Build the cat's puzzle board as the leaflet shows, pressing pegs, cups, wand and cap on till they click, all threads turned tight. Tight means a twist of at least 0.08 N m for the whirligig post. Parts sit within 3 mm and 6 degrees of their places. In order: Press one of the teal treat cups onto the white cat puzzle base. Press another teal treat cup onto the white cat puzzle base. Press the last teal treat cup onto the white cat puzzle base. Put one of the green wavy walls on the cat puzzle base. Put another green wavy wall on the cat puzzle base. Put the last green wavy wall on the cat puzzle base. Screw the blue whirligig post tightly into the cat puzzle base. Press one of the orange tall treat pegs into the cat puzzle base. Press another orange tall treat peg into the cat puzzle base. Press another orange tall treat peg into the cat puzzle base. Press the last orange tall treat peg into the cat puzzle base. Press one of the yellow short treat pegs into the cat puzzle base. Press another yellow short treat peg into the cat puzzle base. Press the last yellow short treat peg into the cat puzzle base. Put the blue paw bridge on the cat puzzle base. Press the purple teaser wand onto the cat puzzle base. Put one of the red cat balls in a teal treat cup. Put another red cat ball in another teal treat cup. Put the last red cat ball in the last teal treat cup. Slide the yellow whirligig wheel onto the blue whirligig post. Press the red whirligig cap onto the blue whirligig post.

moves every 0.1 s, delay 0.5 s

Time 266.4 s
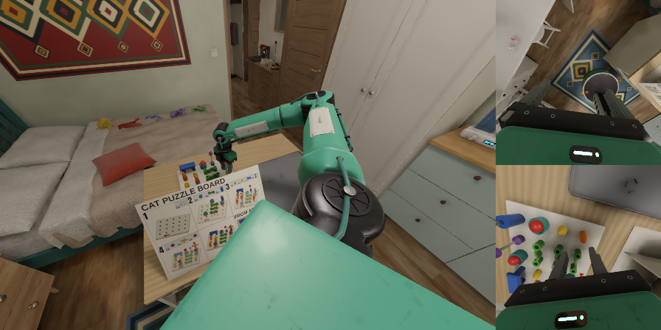C543 R479650403500600500578500438041e563561379 L337565203499600501557500582110e384529124 E445543

R560503507501490499500
R559503504501491499500e534503473
R559504502500491500500e534505471
R560505500500491500500e532505470
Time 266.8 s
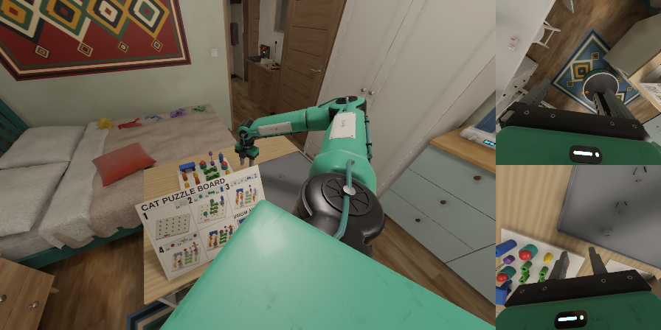C543 R505651409500600500586500450041e583562370 L337565203499600500557500582110e384529124 E445543

R560505498500492500500
R560506496500492499500
R560507494501492499500e524501470
R558507492501492500500e524502467
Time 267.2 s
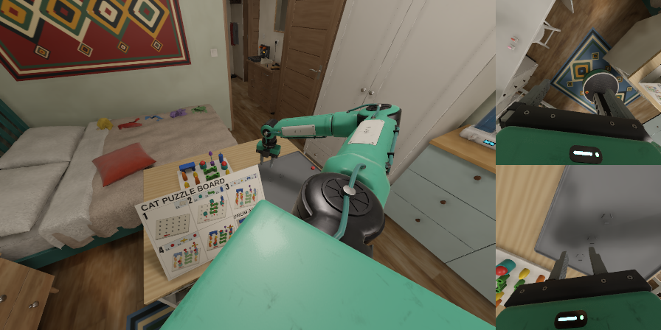C543 R531652412500600500593500463041e599564357 L337565203499600500557500582110e384529124 E445543

R558509489500493500500e522501467
R558511486500494499500e518500470
R555514485500495499500e516500471
R549516485500497500500e512499477
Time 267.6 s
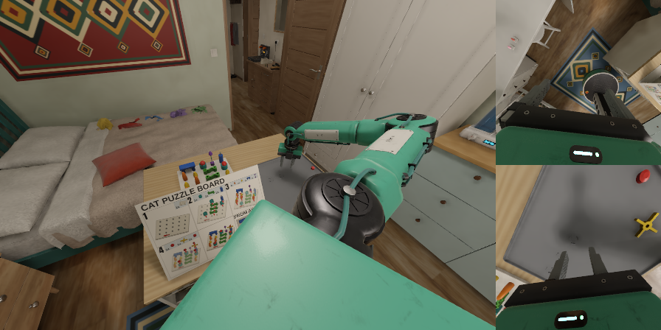C543 R558654410500600500597500475041e612564343 L337565204499600500557500582110e384529124 E445543

R538518487500499500500e508502483
R525517490e505501489
R512513494e502503495
R505508497e500501500
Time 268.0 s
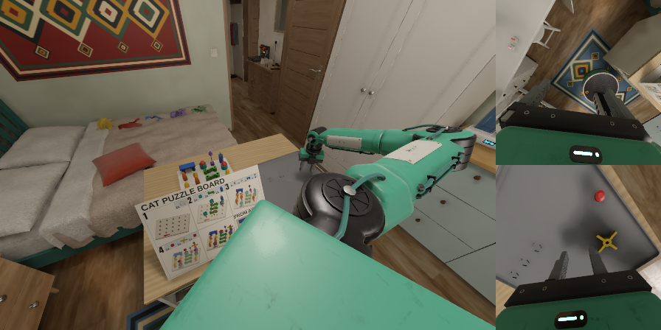C543 R583659405500600500599500485041e620565330 L337565204499600501557500582110e383529124 E445543

R502504499e500498500
hold
hold
hold
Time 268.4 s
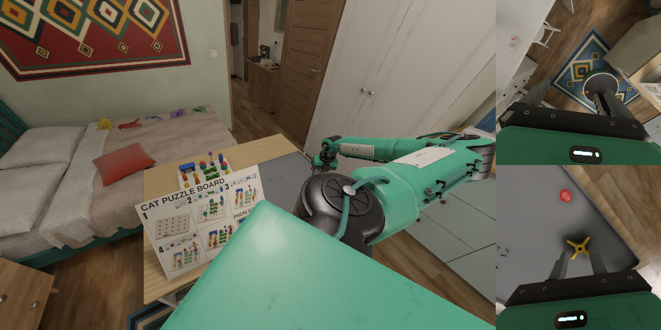C543 R594666400500600500599500486041e622566325 L337565204499600500557500582110e383529124 E445543

hold
hold
R499501499
hold
hold
